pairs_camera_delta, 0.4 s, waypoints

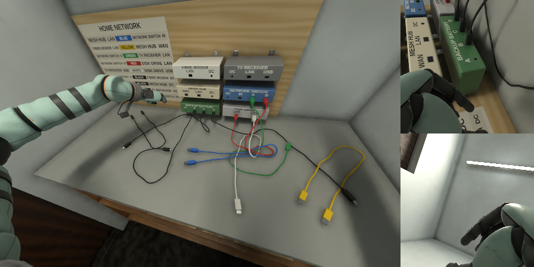R 112 -323 -41, -55 -77 33, -36 -13 -92, 16, tips 13 20 104, 13 60 105, 6 36 62. L -181 -139 593, -1 1 100, -99 14 -2, 16, tips 13 -19 104, 13 -59 106, 6 -36 62. Base. Head 17 27. Camera 416, -9 -71 -70

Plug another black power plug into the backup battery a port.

R: position x=+0 y=+0 z=+1 grip=+1 thumb thumb_x=+0 thumb_y=+1 thumb_z=+0 index index_x=+0 index_y=+0 index_z=+0 middle middle_x=+0 middle_y=+1 middle_z=-1 | L: position x=-125 y=-31 z=+74 rotation rx=-0.3 ry=-16.1 rz=-15.0 grip=+1 thumb thumb_x=+0 thumb_y=+0 thumb_z=+0 index index_x=+0 index_y=+0 index_z=+0 middle middle_x=+0 middle_y=+0 middle_z=+0 | base forward=+0 left=+0 turn_left=+0.0
